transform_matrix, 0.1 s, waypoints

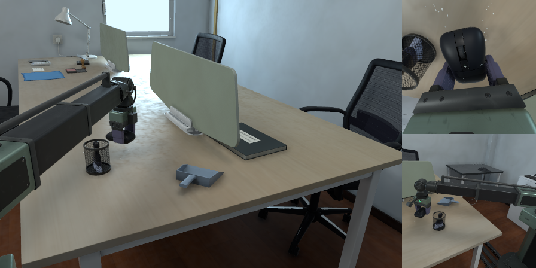R 738 -466 830, 0 1 -100, 67 -74 0, 62. Base. Camera -364 -197 1295, 82 -43 -37, -45 -89 4
matrix: 0.741 0.672 0.002 0.738 0.672 -0.741 0.007 -0.466 0.006 -0.003 -1.000 0.830; gripper: 0.062
base: 0.000 0.000 0.000

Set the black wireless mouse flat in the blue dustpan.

matrix: 0.744 0.668 0.001 0.690 0.668 -0.744 0.005 -0.506 0.004 -0.004 -1.000 0.830; gripper: 0.058
